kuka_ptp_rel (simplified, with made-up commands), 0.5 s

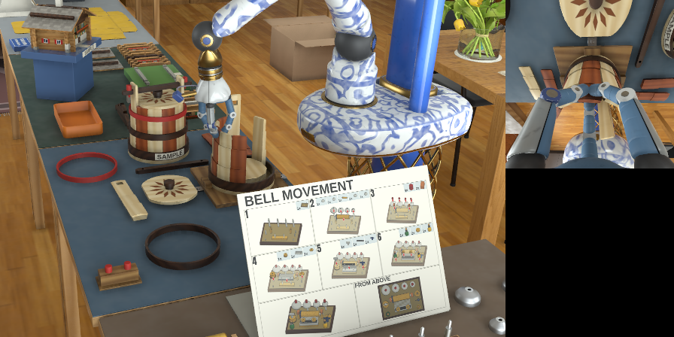R joints -31 39 -45 106 35 56 101, 488 -10 165, -10 4 -99, -66 -75 3, 6, tips 0 -10 144, 7 3 143, -14 7 147. Torso joints 576. Base. Camera 1337 1449 899, -50 -75 -44, -84 53 4

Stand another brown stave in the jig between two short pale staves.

PTP_REL {A1 -0.02, A2 0.10, A3 0.08, A4 -0.01, A5 0.07, A6 -0.08, A7 0.04}
GRIP(15.3)
SET_thumb({thumb_x 0.0, thumb_y -12.1, thumb_z 2.9})
SET_index({index_x 13.5, index_y -0.7, index_z 3.5})
SET_middle({middle_x -18.0, middle_y 13.3, middle_z 7.7})
